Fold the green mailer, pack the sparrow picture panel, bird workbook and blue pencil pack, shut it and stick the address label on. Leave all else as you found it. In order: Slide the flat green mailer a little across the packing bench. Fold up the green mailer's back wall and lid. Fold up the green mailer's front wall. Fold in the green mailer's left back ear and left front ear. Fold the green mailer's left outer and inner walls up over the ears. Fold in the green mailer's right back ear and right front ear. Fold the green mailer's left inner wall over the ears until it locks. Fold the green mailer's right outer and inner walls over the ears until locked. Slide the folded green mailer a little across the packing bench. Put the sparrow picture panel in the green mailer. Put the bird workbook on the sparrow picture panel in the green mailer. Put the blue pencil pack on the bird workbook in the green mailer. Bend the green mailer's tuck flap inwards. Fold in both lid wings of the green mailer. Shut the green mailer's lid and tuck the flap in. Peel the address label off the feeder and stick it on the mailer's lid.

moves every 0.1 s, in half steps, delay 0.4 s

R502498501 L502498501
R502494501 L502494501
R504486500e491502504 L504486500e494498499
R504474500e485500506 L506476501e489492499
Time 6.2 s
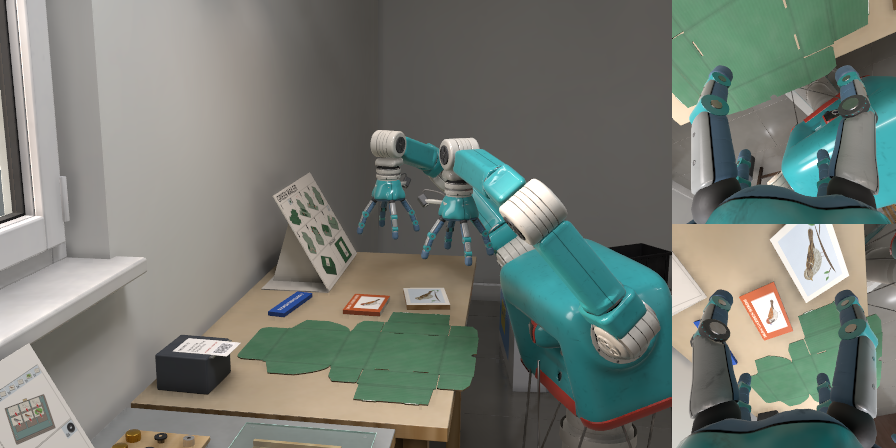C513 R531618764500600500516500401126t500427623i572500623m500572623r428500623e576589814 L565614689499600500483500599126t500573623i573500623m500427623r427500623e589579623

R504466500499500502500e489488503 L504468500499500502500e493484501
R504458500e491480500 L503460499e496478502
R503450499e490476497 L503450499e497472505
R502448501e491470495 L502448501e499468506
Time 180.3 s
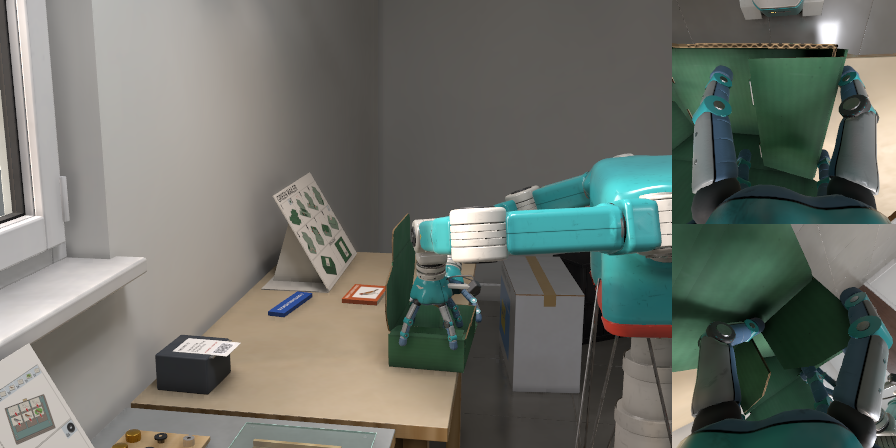C513 R561660711485571431483430431063t500463623i576500620m500540623r406500610e625610792 L548650666503599512551508414126t500572623i573500624m500428623r427500623e559582589

L501494494506500497500t500478504i472500500m500527500r533500505
L500496496505500498500t500463504i454500493m500545493r555500501
L500496496504500500500t500462500i452500487m500547487r557500494
L503498499503500499500t500472497i464500484m500536484r550500488
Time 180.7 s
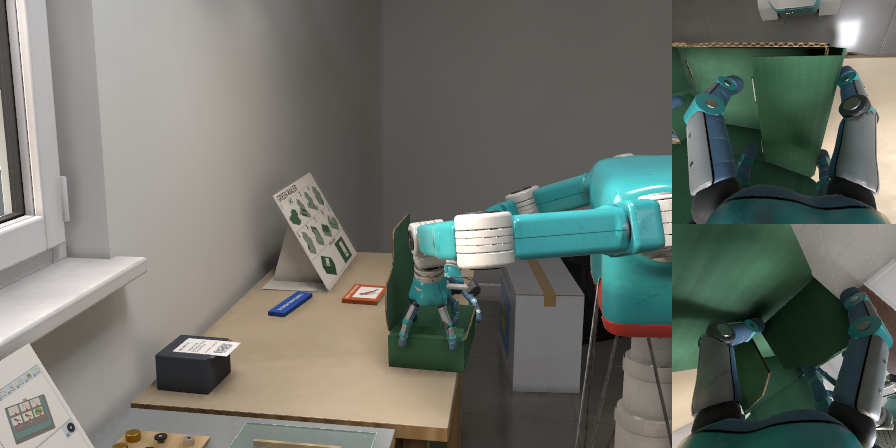C513 R561660711485571431483430431063t500463623i576500620m500540623r406500610e625610792 L548648664506597525552518416117t500572623i560500623m500441623r427500623e560582581

L504500505t500479490i483500490m500517489r539500480
L508500507501502498500t500476487i491500499m500511496r539500478
L508500507498502499500t500476490i488500500m500511501r535500483
L508500509497504501500t500486496i493500503m500506504r524500491
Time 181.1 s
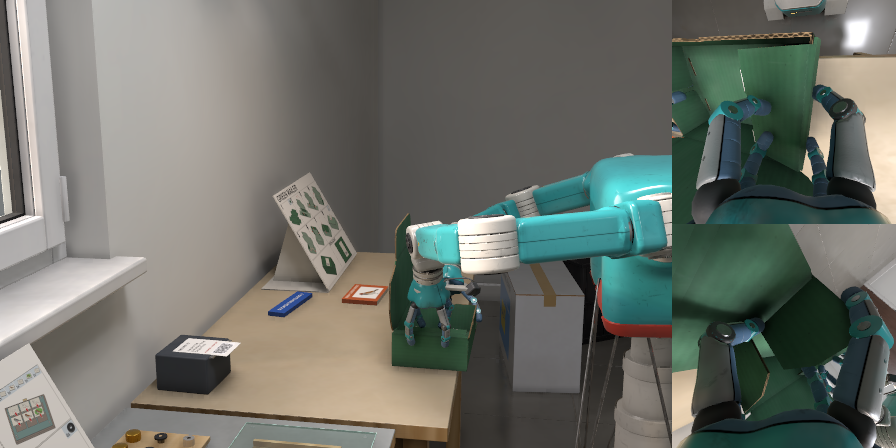C513 R561660712485571432483430431063t500463623i577500619m500540623r407500610e625610792 L547648662507596529552521417047t500541628i520500619m500480619r458500628e561583578

L507502511495504502500t500493499i497500502m500502503r516500495
L506502513492502502500t500496500i500500502m500500502r511500497
L506500513492502502500t500497500i501500502m500498502r509500498
Lt500498499i502500501m500497502r507500498
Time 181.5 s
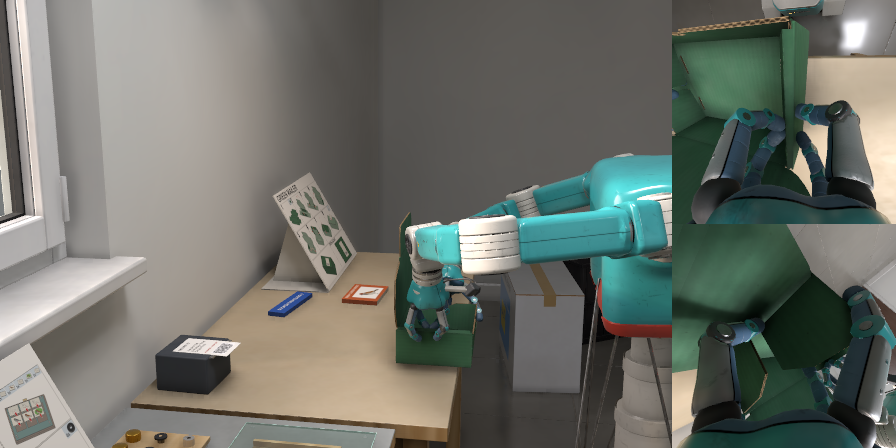C513 R561660712485571431483430431063t500463623i578500619m500540623r406500610e625609793 L547648661507596527553519417015t500522620i507500616m500493615r473500623e561583577

L506500510500502500500t500498499i503500501m500496502r505500498
Lt500499500i503500501r504500499
L506498510i503500501m500497501
Lt500499500i503500501r503500499
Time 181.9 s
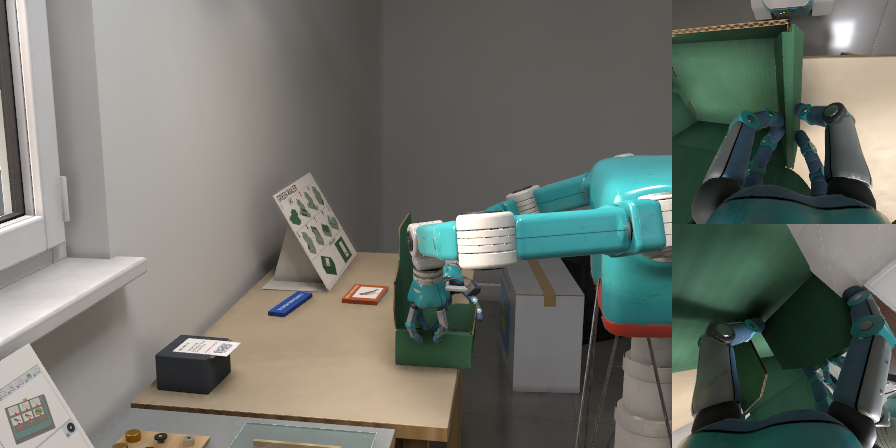C513 R561660712485571432483430431063t500463623i578500619m500540623r406500610e625609793 L547649661505598520552515416017t500523623i508500620m500492620r474500623e560582581

Lm500498501
Li502500501m500498501r503500499
Lt500499500
hold
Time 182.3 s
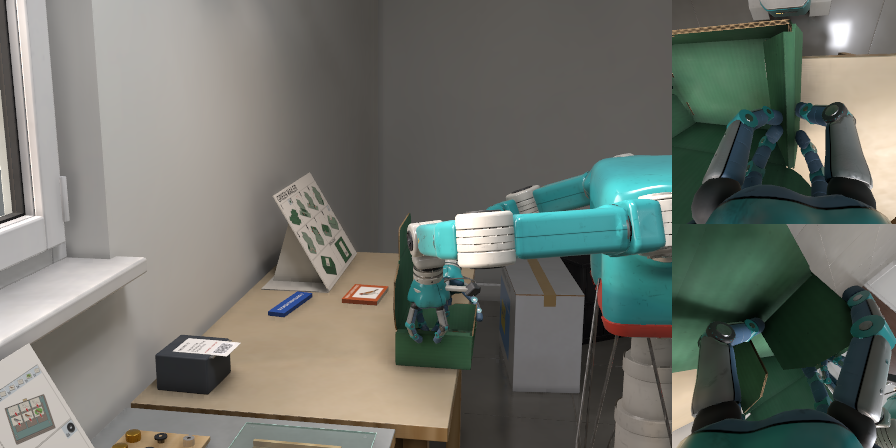C513 R561660712485571432483430431063t500463623i577500619m500540623r406500610e625609793 L547649661505598519552514416022t500524623i511500621m500489621r473500624e560582581

hold
L506498506499496502500r501500500
L506500501495492502500t500501500r499500500
L505500498492494502500t500502500i501500500m500498500r498500500
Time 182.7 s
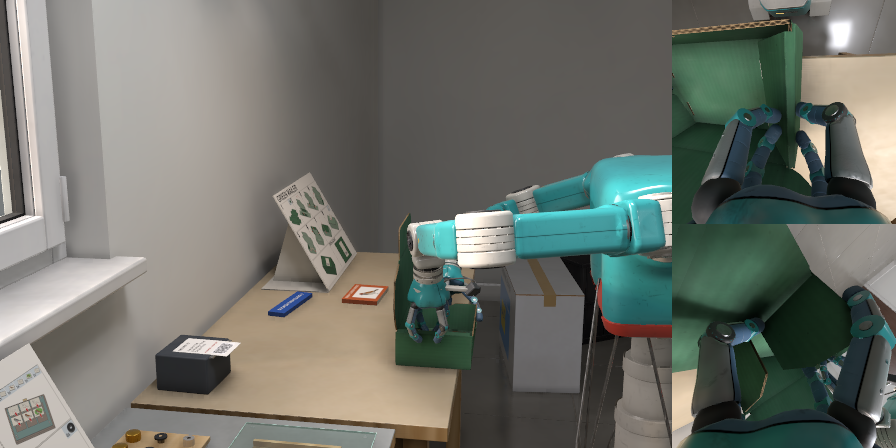C513 R561660712485571432483430431063t500463623i578500619m500540623r406500610e625609793 L547649661505598519552514416024t500524623i514500622m500487622r473500624e560582581

L505500498489496503500t500503500i503500500m500497500r497500500
L505502498487498502500t500503500i505500500m500495500r496500500
L504502500488500500500t500506499i515500500m500487500r494500499
Ri494500503 L502502501493500501500t500506499i516500500m500485500
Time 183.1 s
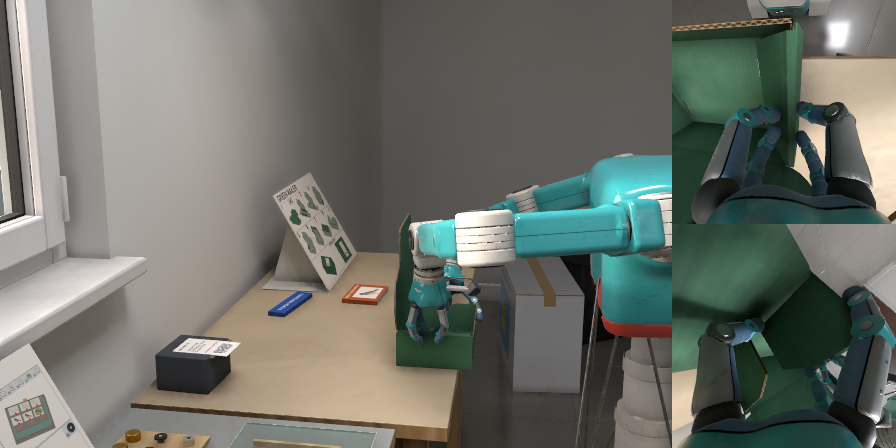C513 R561660712485571431483430431063t500463623i577500619m500540623r407500611e625609792 L547649661504598517554512417025t500525623i514500623m500486623r472500624e560581582

Li511500500m500486500r498500499
Lt500503500i504500501m500489501
Lm500496500r505500500
Lt500493498i490500497m500511497r511500497
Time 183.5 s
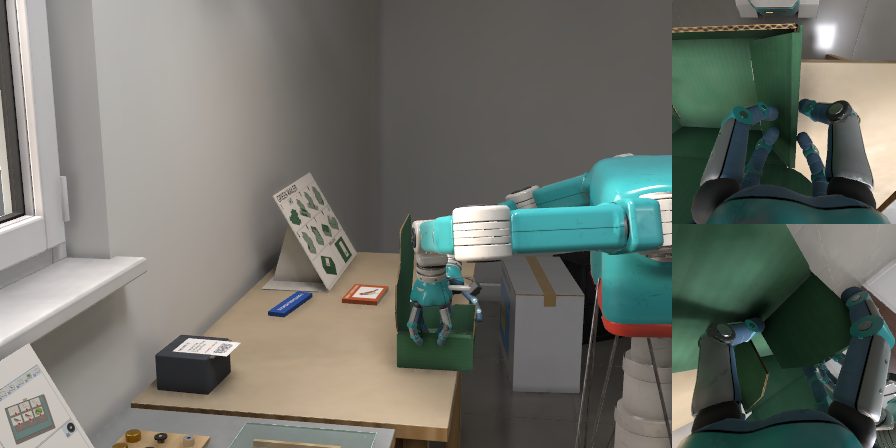C513 R561660711486571431484430431063t500464623i576500619m500540623r407500611e625610792 L548650660502600509555506417035t500530623i520500623m500481622r468500624e559580585

Lt500482494i475500489m500528489r525500490
Lt500473489i464500479m500538480r537500481
L503496499t500480491i473500485m500527485r530500484
Lt500487495i488500495m500510496r521500491
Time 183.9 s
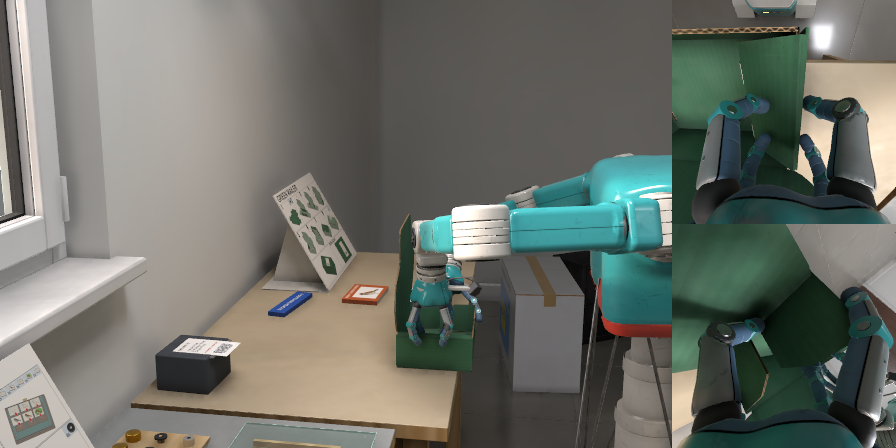C513 R561660711485571431483430431063t500463623i576500619m500540623r407500611e625610792 L548650660502600508555506417054t500535623i530500623m500467623r466500623e559580586

Lt500496500i500500503m500500503r511500497
Lt500500502i505500505m500495505r506500499
Lt500503502i508500505m500492505r501500500
Lt500504501i510500504m500491504r498500500
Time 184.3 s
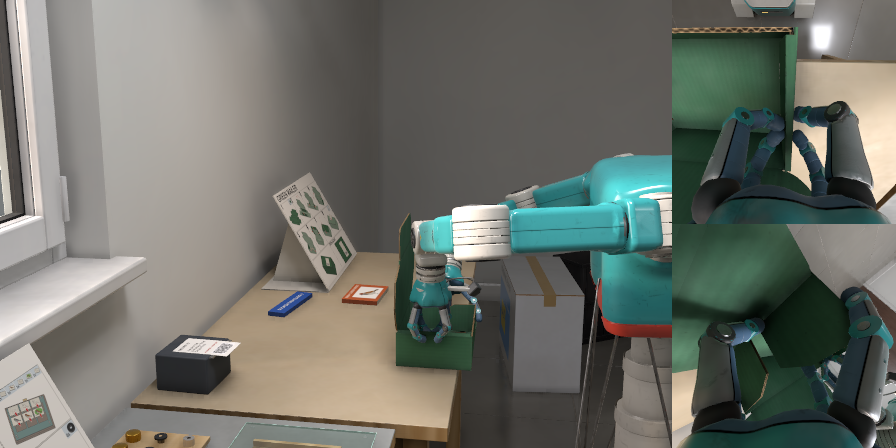C513 R561660711485571431483430431063t500464623i576500619m500540623r407500611e625610792 L547650659502600508556505417013t500519618i507500614m500493613r480500619e559580586

Lt500504501i509500503m500492503r496500501
L504498505t500504501m501495502r496500501
Li505500501m500496501r497499501
Li503500501m500497501r497499501
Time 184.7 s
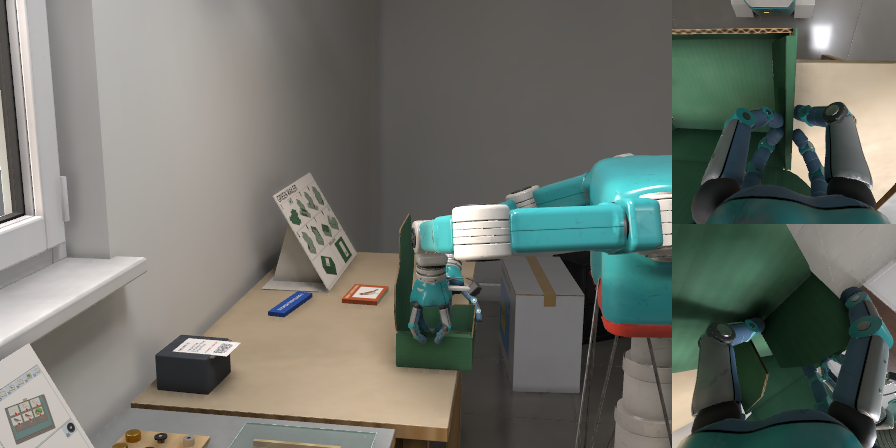C513 R561660711485571431483430431063t500463623i576500619m500540623r407500611e625610792 L547650659502600508556505417019t500521621i511500618m500489618r479500621e559580586

Lt500502501i503500501m500497501r498499501
Li503500501m500497501r498499500
Lm500497501r499499500
Lt500501500i502500501r499499500
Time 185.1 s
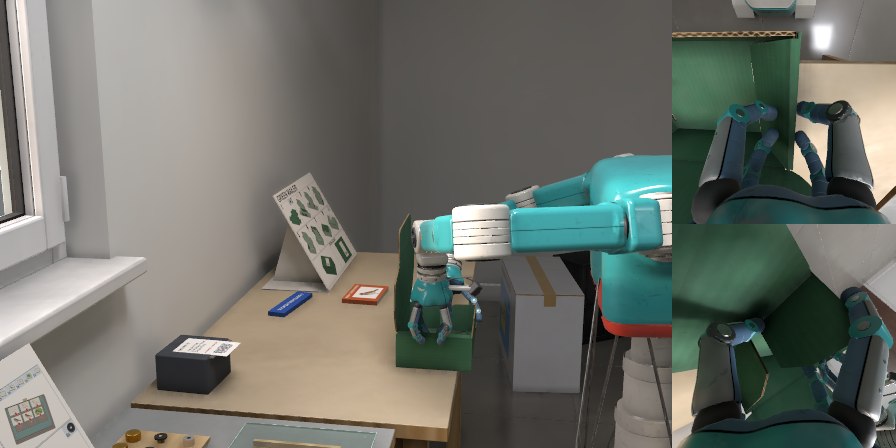C513 R561660711485571431483430431063t500463623i576500620m500540623r407500611e625610792 L548650660502600508555505417031t500526622i520500621m500482621r474500622e559580586

Lm500498501
hold
Lm500500501
Li500500499m500500499
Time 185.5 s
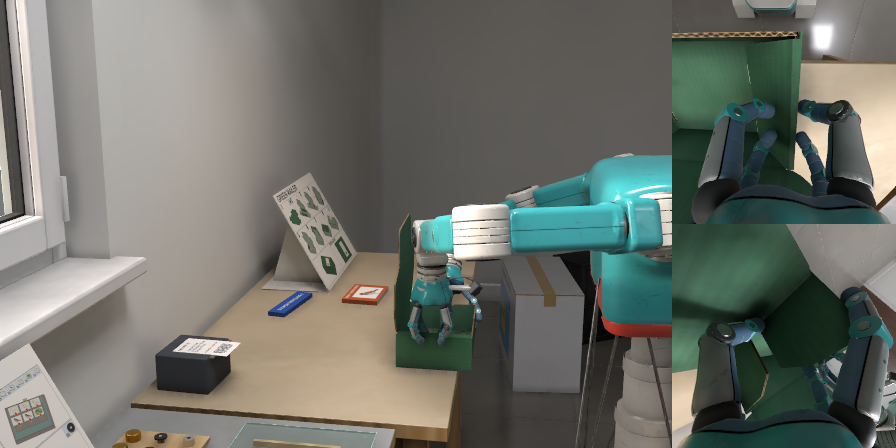C513 R561660711485571431483430431063t500463623i576500620m500540623r407500611e625610792 L548650660502600508555506417036t500528623i523500622m500479621r471500623e559580586

Lt500502500i501500499m500499499r498500500
Lt500503500i503500499m500497499r496500500
Lt500505500i505500500m500496500r495500500
Lm500496500r496500500
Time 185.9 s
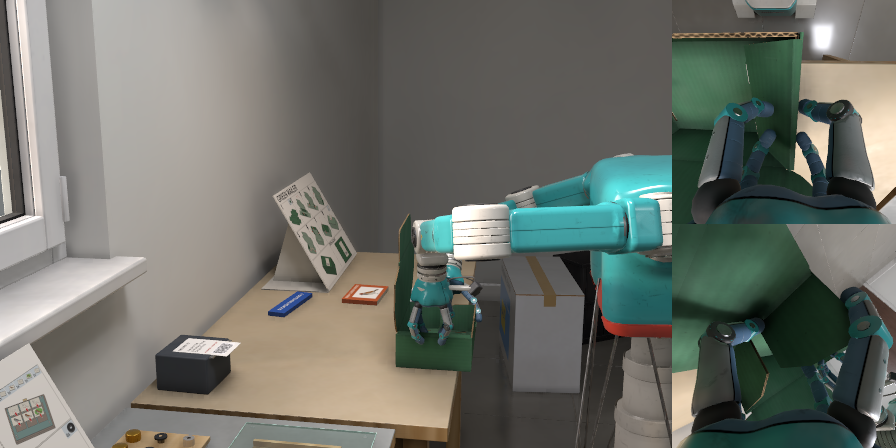C513 R561660711485571431483430431063t500463623i576500620m500540623r407500611e625610792 L548650660502600508555506417038t500529623i524500623m500477622r471500623e559580586

Lt500503500m500496501r497500500
hold
hold
hold
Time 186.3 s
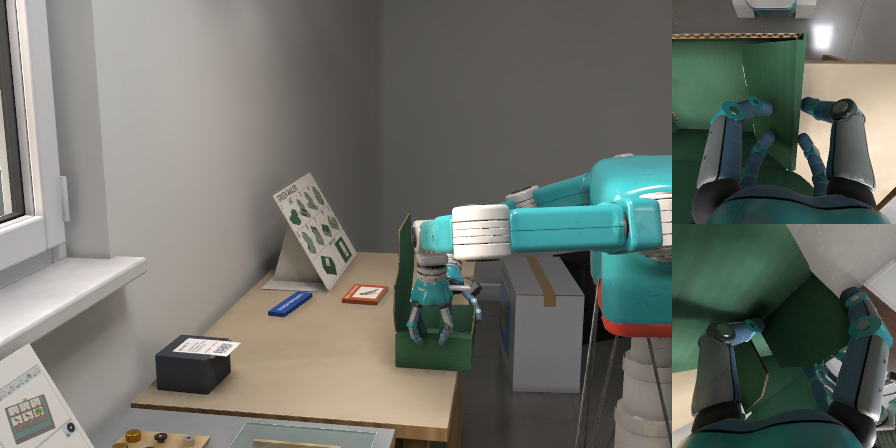C513 R561660711485571431483430431063t500463623i576500620m500540623r407500611e625610792 L548650660502600508555506417045t500533623i527500622m500475621r467500623e559580586

L502504501497500501500t500499500
L502510504492498502500
L502514504490498501500r501500500
L502518501492500502500
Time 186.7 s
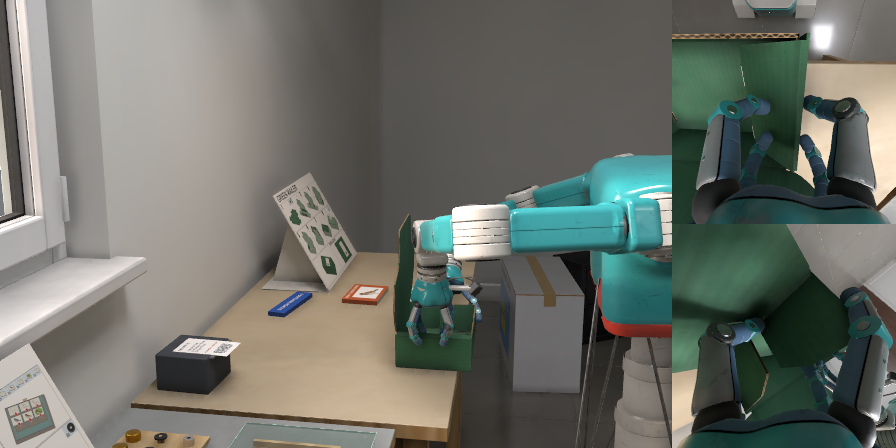C513 R561660711485571431483430431063t500463623i576500620m500540623r407500611e625610792 L548650660502600508555506417050t500535623i529500622m500472622r465500623e559580586

L502524501495500502500
L502524501496500500500m500501500
L501522498t500499500
L501522498
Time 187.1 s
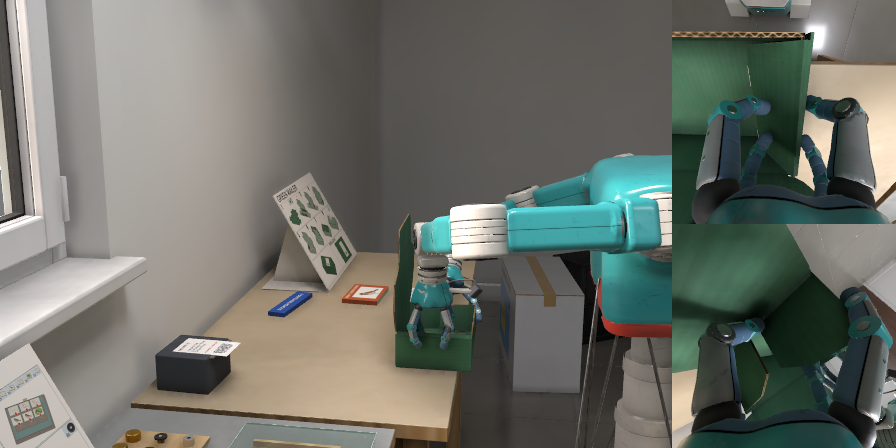C513 R561660711485571431483430431063t500463623i576500620m500540623r407500611e625610792 L548653661501600503556502417050t500535623i529500622m500471622r465500623e559581589

L500520496499500502500m500501499
L499514493
L500506496t500499500m500502499r502500500
hold
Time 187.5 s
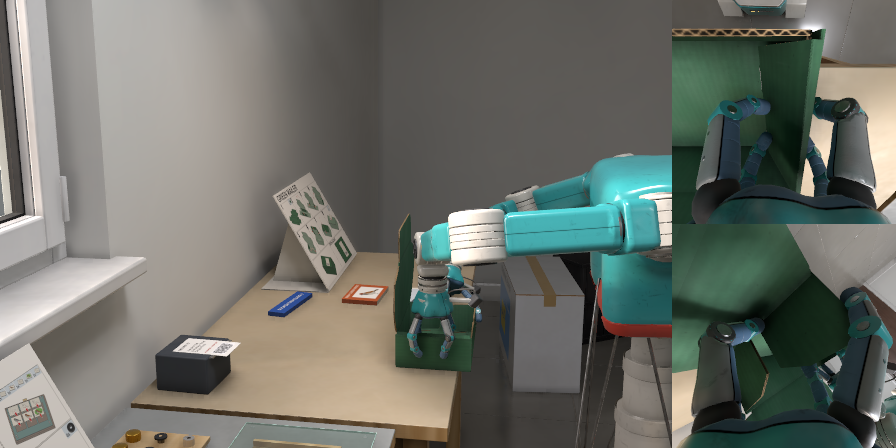C513 R561660711485571431483430431063t500463623i576500620m500540623r407500611e625610792 L548658661501600500556500417049t500534623i529500622m500471622r465500623e559583591

hold
hold
L500498496t500496500i497500501m500496502r504500500
L499500490
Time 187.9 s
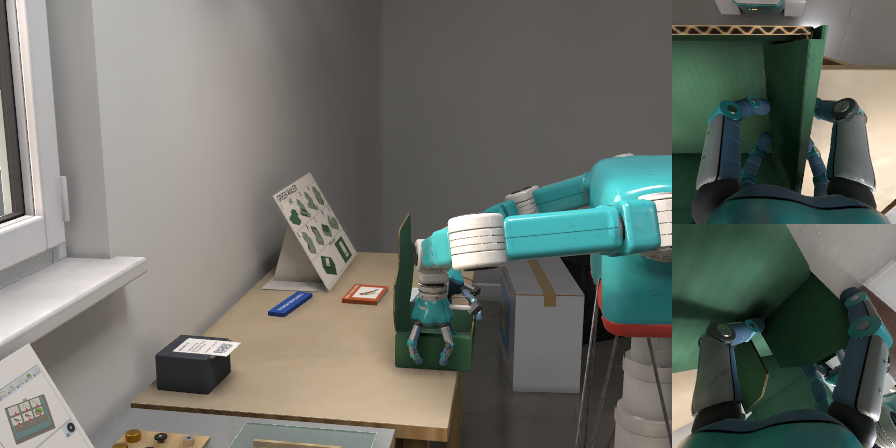C513 R561660711485571431483430431063t500463623i576500620m500540623r407500611e625610792 L548661660500600500556500417047t500533623i529500622m500472621r467500623e559585591

L500500488t500496500i500500501r504500500
L500500491t500496500i502500500r504500500e499494497
Lt500496500r504500500
L501498498t500496500r504500500
Lt500496500r504500500
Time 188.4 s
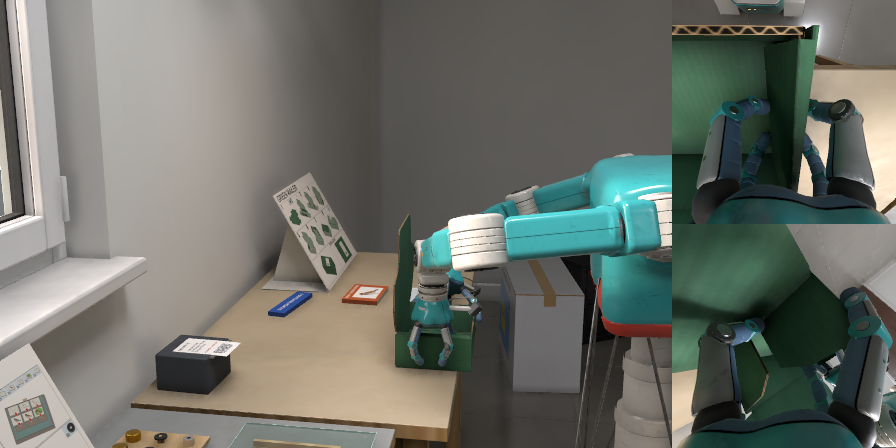C513 R561660711485571431483430431063t500463623i576500620m500540623r407500611e625610792 L548661659500600500556500417047t500530623i528500623m500469623r470500623e559585591

Lt500496500r504500500
Lt500496500r504500500
Lt500496500r504500500
Lt500496500r504500500
Lt500496500r504500500
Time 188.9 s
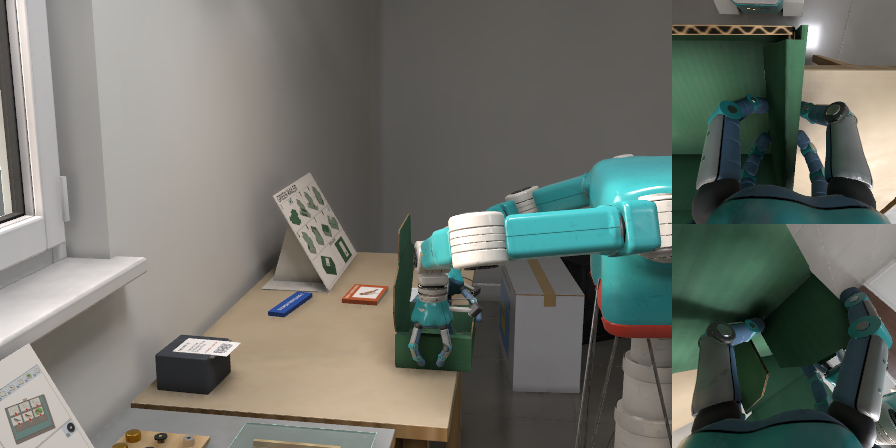C513 R561660711485571431483430431063t500463623i576500620m500540623r407500611e624610792 L548662658500600500556500417042t500524623i530500623m500468623r475500623e559585590

Lt500496500r504500500
Lt500501500r504500500
Lt500501500r504500500
Lt500494498i492500498m500508498r507500497
L500502500t500481490i474500489m500526489r524500485
L502506501t500472481i461500476m500540476r536500471
L502506504t500475482i467500479m500533480r533500472
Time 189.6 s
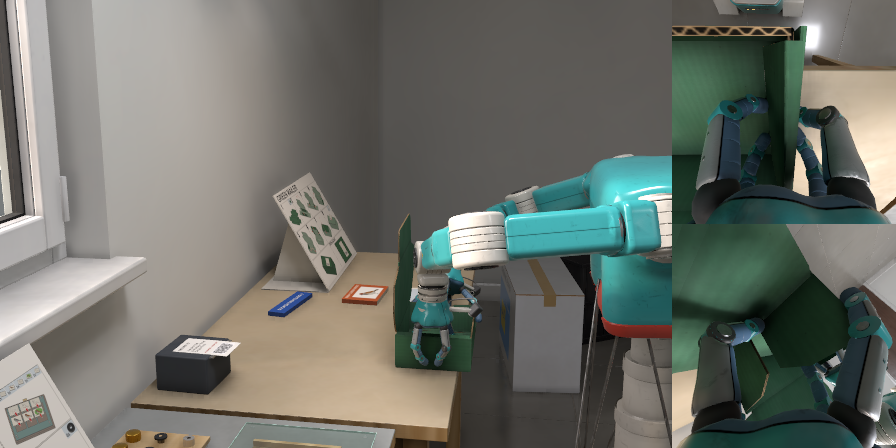C513 R561660711485571431483430431063t500464623i576500620m500540623r407500611e624610792 L548662658500600500556500417037t500519623i530500623m500468623r482500623e559585590

L503504506t500479484i472500480m500527481r530500473
hold
Lt500480484
hold
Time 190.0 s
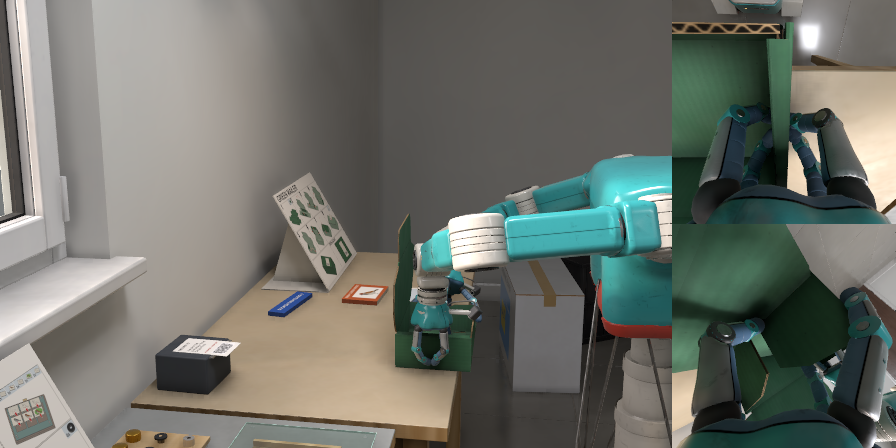C513 R561660711485571431483430431063t500463623i576500620m500540623r407500611e625610792 L547663657500600499556499417011t500509619i516500618m500484618r490500619e559585590

hold
L502508504
L501512503
L501516503
L501520503
L501524503
L501528503
L501530503
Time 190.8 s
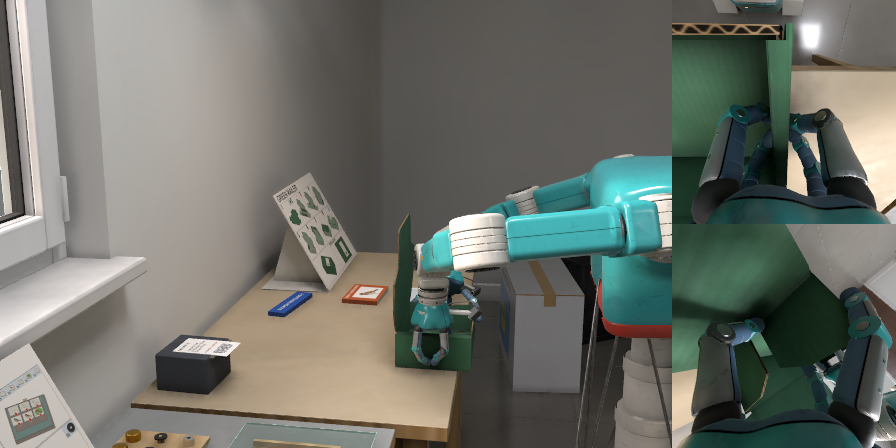C513 R561660711485571431483430431063t500463623i576500620m500540623r407500611e625610792 L547663657499600500556500417011t500508619i516500618m500484618r490500619e559585590

L501532503
L501534503
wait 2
L501530503t500484488i477500486m500522487r526500480
L501528503t500486491i481500489m500518490r523500484
Lt500488493i484500492m500515493r520500487
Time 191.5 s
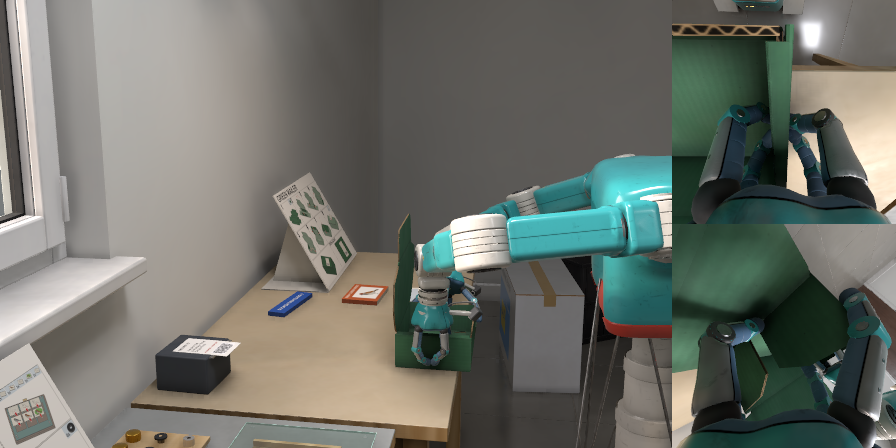C513 R561660711485571431483430431063t500463623i575500620m500540623r407500611e625610792 L547663657499600500556501417011t500508619i516500618m500484618r490500618e559586589

Lt500490494i486500493m500513494r518500489
L501526503t500491494i488500494m500512495r517500490
Lt500491495i489500495m500510496r516500491
Lt500492495i490500495r515500491
Lt500492496i491500496m500509496r514500492
Lt500493496
Lm500508497r513500493
L501522503t500494497i492500498m500507498r512500494
L501512503i493500498m500506498r511500494
L502502504t500495498i494500498m500505499r511500495
L502500504i495500498r510500495
L502498504t500496498i496500498m500503499r509500496
Lt500497499i498500500m500502500r507500497
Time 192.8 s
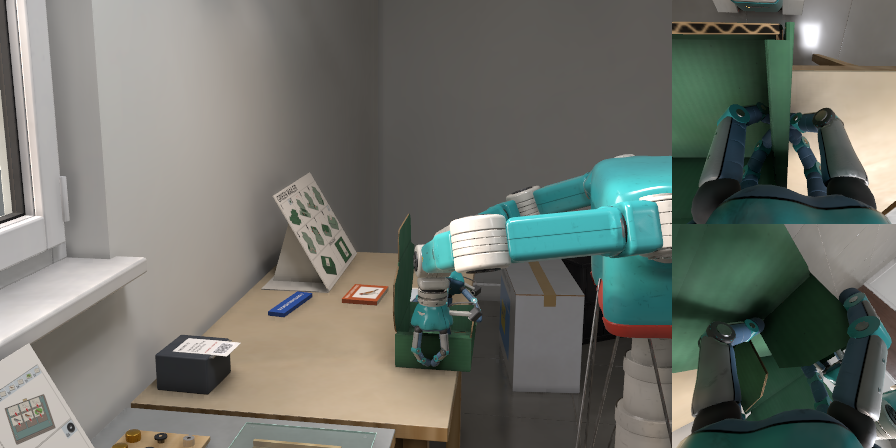C513 R561660711485571431483430431063t500463623i575500620m500540623r407500611e625610792 L547663657499600500556500417012t500509619i516500618m500484618r490500618e559586590

Lt500498499i499500500m500499500r505500498
Lt500499500i501500501m500498501r503500499
Lt500499500i502500501m500497501r502500499
Lt500501500i503500501m500497501r501500499
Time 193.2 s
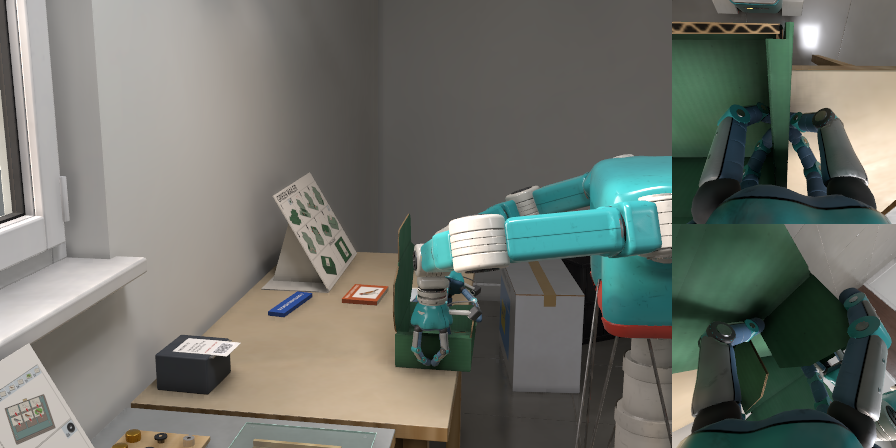C513 R561660711485571431483430431063t500463623i575500620m500540623r407500611e625610792 L547663657500600499556500417013t500510619i517500619m500483619r490500619e559586590

Lt500501500i503500501m500497501r500500499
Lr500499500
L501498503i499500500m500501500
L502496501
L502496501t500501500i500500499m500499499r499500500
Lt500503500i502500500m500498500r497500500
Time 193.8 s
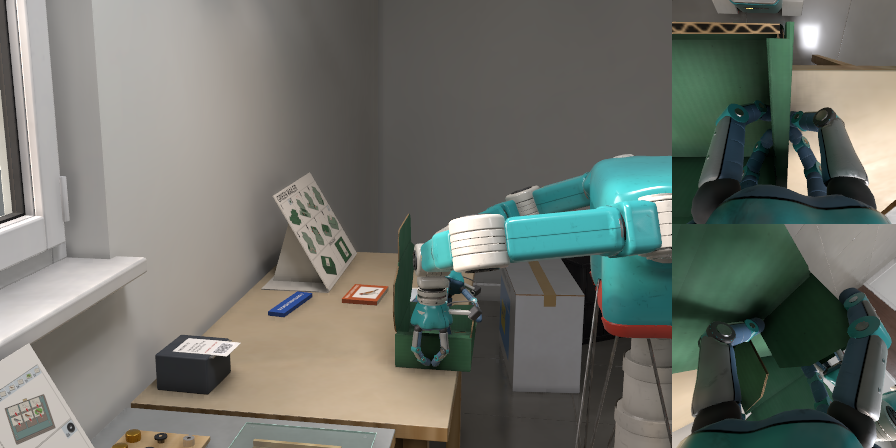C513 R561660711485571431483430431063t500463623i575500620m500540623r407500611e625610792 L547663657500600499556500417018t500511620i520500620m500480620r489500619e559586590

L502496501
hold
L500496500i501500500
hold
hold
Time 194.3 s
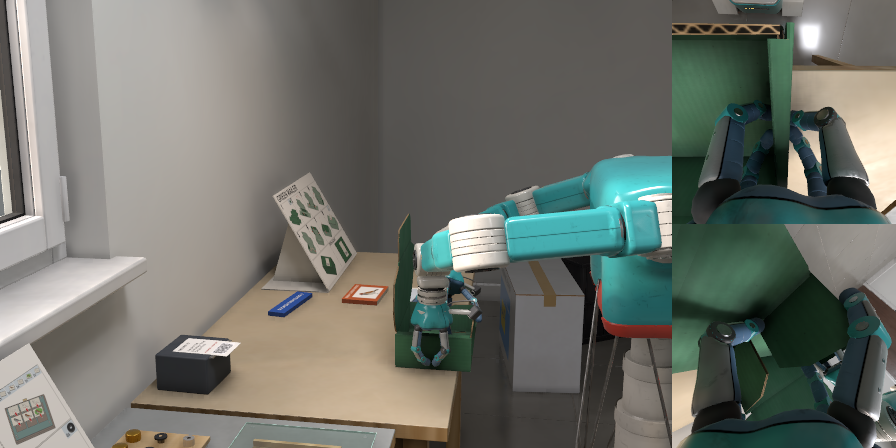C513 R561660711485571431483430431063t500463623i575500620m500540623r407500611e625610792 L547663657500600500556500417020t500513620i520500620m500479620r488500620e559586589

Li500500499
Lt500499500
L498494499502500513500
L497488498504500525500i499500500m500500499r501500500
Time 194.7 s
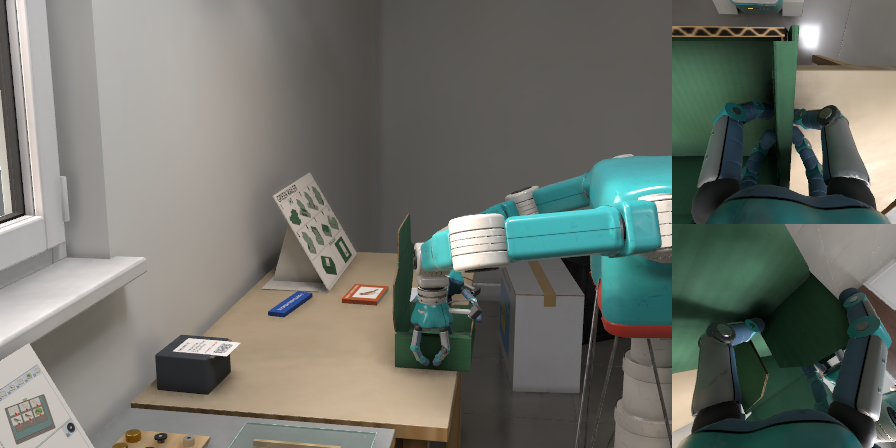C513 R561660711485571431483430431063t500463623i575500620m500540623r407500611e625610792 L547662657500600500556500417024t500515620i522500620m500478620r486500620e559585590

L495486497506500531500
L495488497507500532500
L495488497506500531500
L495490497505500532500e500490496
L495492497505500532500i497500499
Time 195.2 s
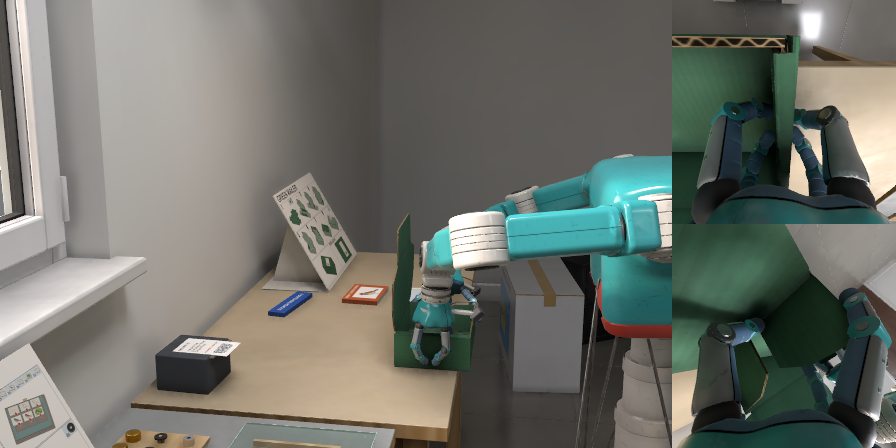C513 R561660711485571431483430431063t500463623i575500620m500540623r407500611e625610792 L547661657491600501555506417024t500514621i523500620m500477620r485500620e559584588

L495496497507500529500
L498502499504500518500i496500499
L500506500
L500508500
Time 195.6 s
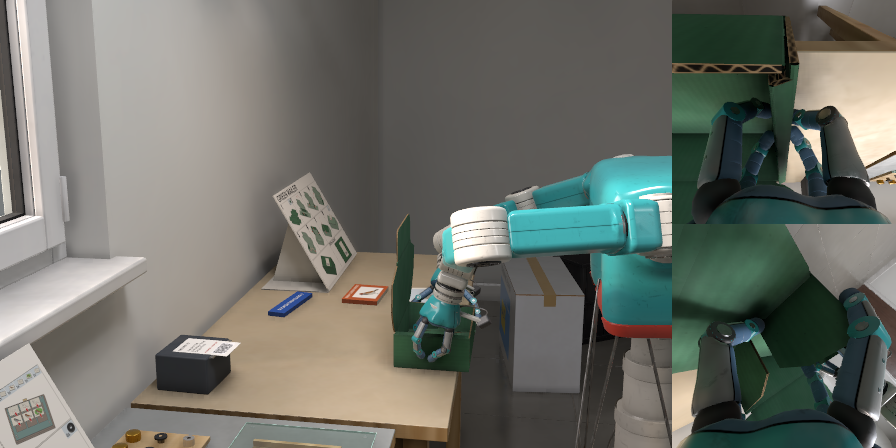C513 R561660711485571431483430431063t500463623i575500620m500540623r407500611e624610792 L545659657467594506552523418024t500514620i524500621m500477620r486500620e559582586

L501508498m500502500
L501508498i498500499m500504500
L501508498m500505500
Lm500505500
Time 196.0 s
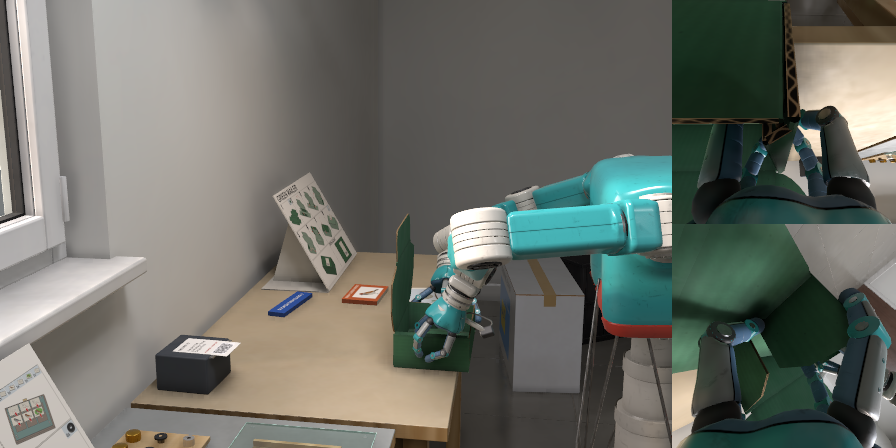C513 R561660711485571431483430431063t500464623i575500620m500540623r407500611e624610792 L544659657454588509548533418023t500514620i522500620m500477619r486500620e559583587

Lm500505500
Li500500501m500505500
Li501500501m500505499
hold
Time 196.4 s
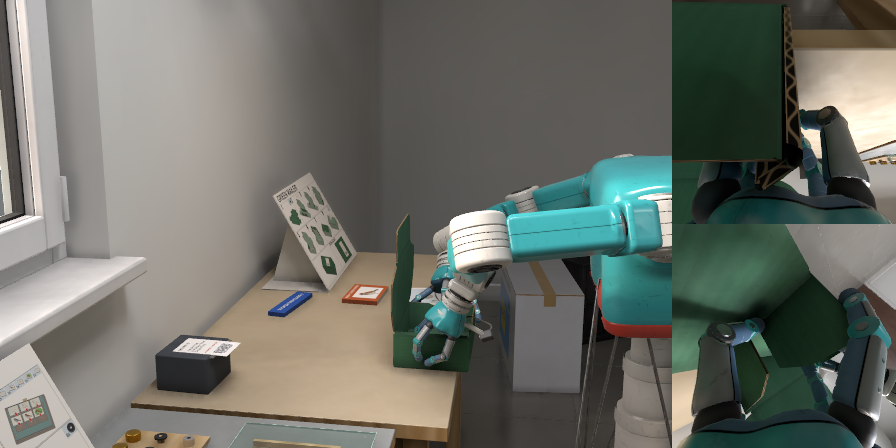C513 R561660711485571431483430431063t500463623i575500620m500540623r407500611e624610792 L544661657454588509548533419021t500514620i520500619m500480620r486500620e559584587

L501502498i501500500m500505498
L501504498i499500500m500505498
L501506498i497500500m500506498
L501508498i496500500m500506498
L501508498
Lm500505498
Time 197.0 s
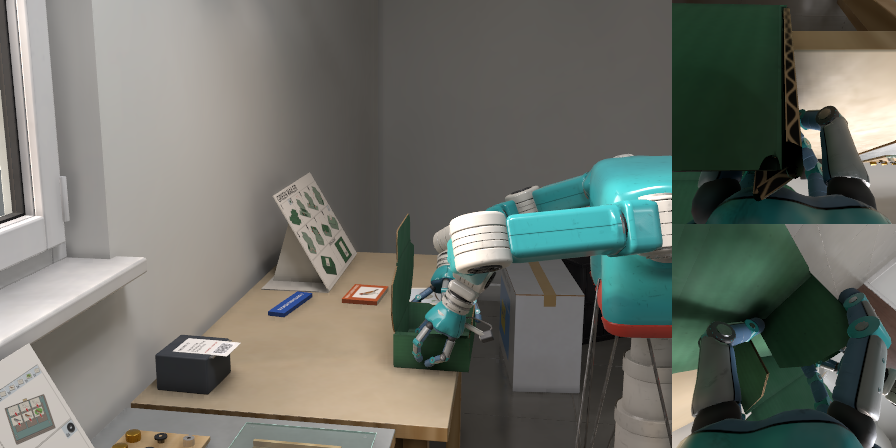C513 R561660711485571431483429431063t500463623i575500620m500540623r407500611e624610792 L544662657454588509548533418018t500514620i521500620m500482620r486500620e559585587

L500506496
Lm500504498
Lm500504497
hold
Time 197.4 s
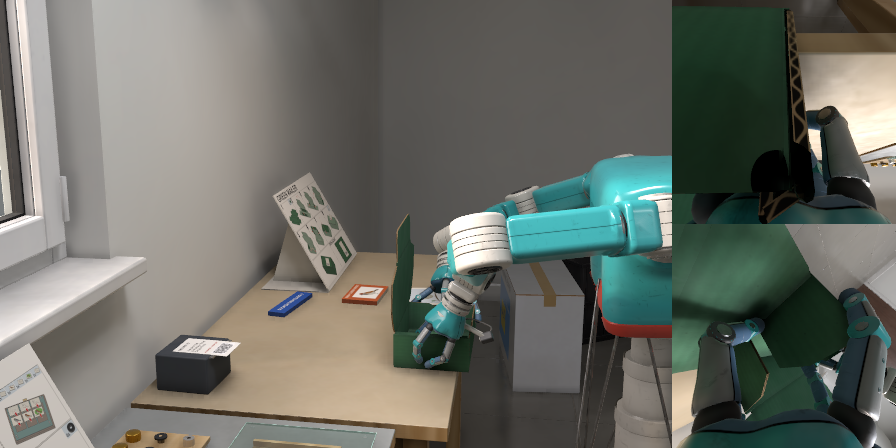C513 R561660711485571431483429431063t500463623i575500620m500540623r407500611e624610792 L544662657455589509548532418017t500514620i518500620m500484620r486500620e559585587

Lt500502500i501500500m500502498r498500500
L499502497m500501498
L499498497
hold
L501498498m500501499
L501496498
L499494497m500501500
L498494495
L498492495
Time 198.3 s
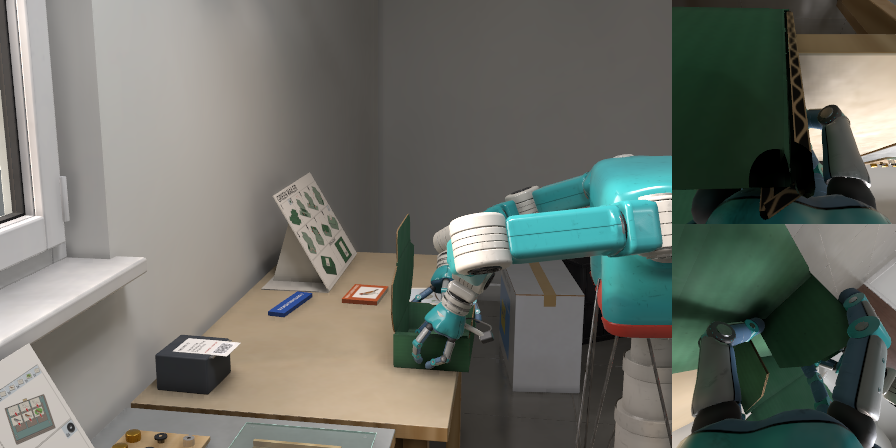C513 R561660711485571431483429431063t500463623i575500620m500540623r407500611e624610792 L544662657455589508548532418019t500516620i518500620m500483618r485500620e559585587

Lm500501500
Ri495500502
Ri494500502
Li499500499
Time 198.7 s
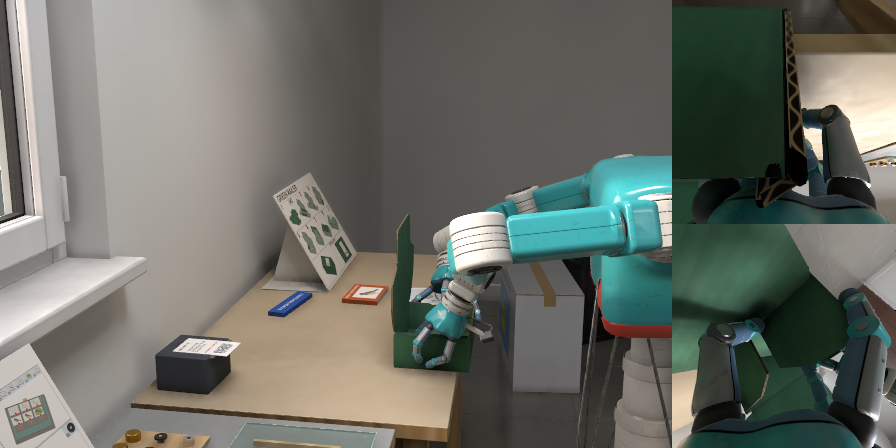C513 R561660711485571431483429431063t500464623i575500620m500540623r407500611e624610792 L544662657455589508548532418020t500516620i519500620m500482619r484500620e559585587

hold
L500498500502500504500
L500500500503500506500
L501502498501502507500
L503504499501502507500
L501508498502500505500
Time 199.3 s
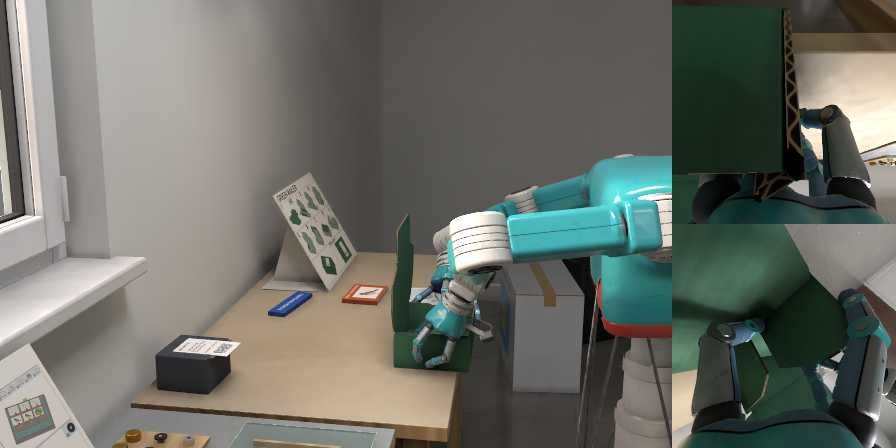C513 R561660711485571431483429431063t500464623i574500621m500540623r407500611e624610792 L544662657454588509548533418020t500516620i519500620m500482619r484500620e559585586

L501512498
L502514497
L500514496m500501500
Lm500499500
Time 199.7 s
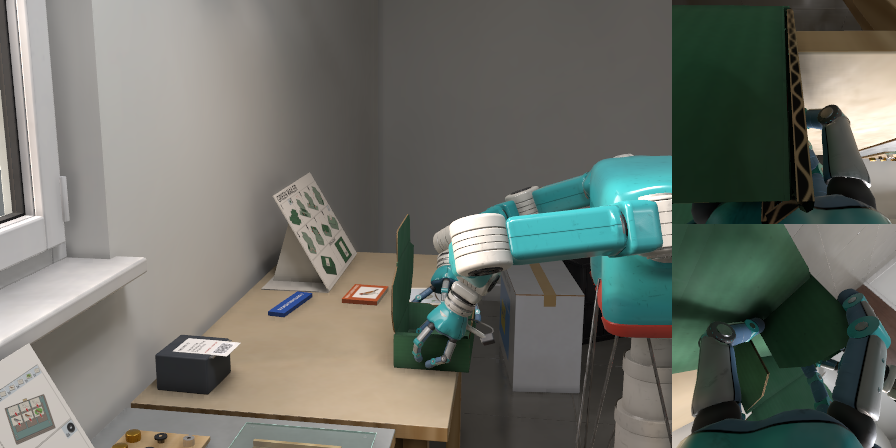C513 R561660711485571431483429431063t500464623i574500621m500540623r407500611e624610792 L544662657451586510546535419020t500516620i518500620m500482619r484500620e559586587

hold
hold
L499510493497502505500
L499510490495502504500
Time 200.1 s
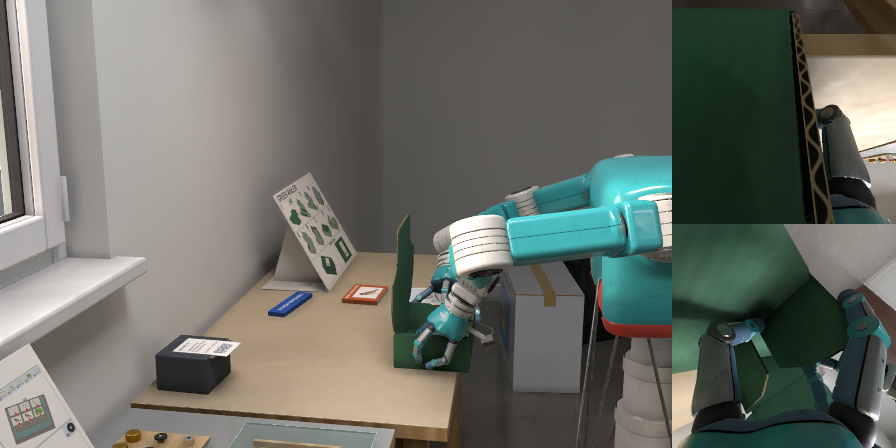C513 R561660711485571431483429431063t500464623i574500621m500540623r407500611e624610792 L544663657451587509547535419020t500516620i518500619m500483619r484500620e559586587

L499510490495502504500
L497510489494502506500i500500501m500501500
L497510489e500500504
L498510487497502505500
